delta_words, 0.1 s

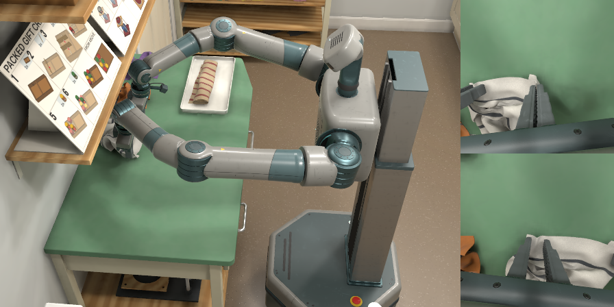R -369 1380 1612, -14 99 2, -10 0 -99, 24. L -387 1369 1451, -11 96 26, -12 25 -96, 3. Base. Camera 2195, -1 69 73, 100 2 0

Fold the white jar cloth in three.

R down 4 near 5 tipnear 1 close 3 L right 0 tipaway 0 open 2 B500500500
